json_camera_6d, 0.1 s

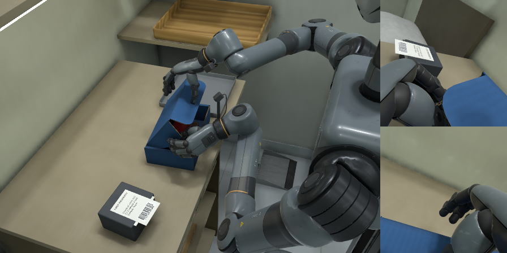R -31 -98 1086, -15 82 55, -89 -36 29, 72, tips 16 2 124, 28 90 125, 6 90 125, -16 90 121. L -49 41 1064, -75 4 66, 48 -66 58, 2, tips 17 -37 124, 24 -56 125, 6 -56 124, -13 -50 121. Base. Camera 880, -4 -73 -68
{"right": {"position": [-0.031, -0.098, 1.086], "rotation": [-0.433, 0.444, -0.784, -0.888, -0.360, 0.287], "gripper": 0.072, "thumb": [0.016, 0.002, 0.124], "index": [0.028, 0.090, 0.125], "middle": [0.006, 0.090, 0.125], "ring": [-0.016, 0.090, 0.121]}, "left": {"position": [-0.049, 0.041, 1.064], "rotation": [-0.463, -0.747, -0.477, 0.478, -0.664, 0.575], "gripper": 0.002, "thumb": [0.017, -0.037, 0.124], "index": [0.024, -0.056, 0.125], "middle": [0.006, -0.056, 0.124], "ring": [-0.013, -0.050, 0.121]}, "base": [0.000, 0.000, 0.000]}

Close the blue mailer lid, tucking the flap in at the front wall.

{"right": {"position": [-0.031, -0.098, 1.086], "rotation": [-0.433, 0.443, -0.785, -0.887, -0.363, 0.284], "gripper": 0.070, "thumb": [0.017, 0.003, 0.124], "index": [0.027, 0.090, 0.125], "middle": [0.006, 0.090, 0.125], "ring": [-0.016, 0.090, 0.121]}, "left": {"position": [-0.024, 0.054, 1.038], "rotation": [-0.461, -0.769, -0.442, 0.530, -0.638, 0.558], "gripper": 0.006, "thumb": [0.017, -0.034, 0.124], "index": [0.024, -0.058, 0.125], "middle": [0.006, -0.058, 0.124], "ring": [-0.013, -0.052, 0.121]}, "base": [0.000, 0.000, 0.000]}
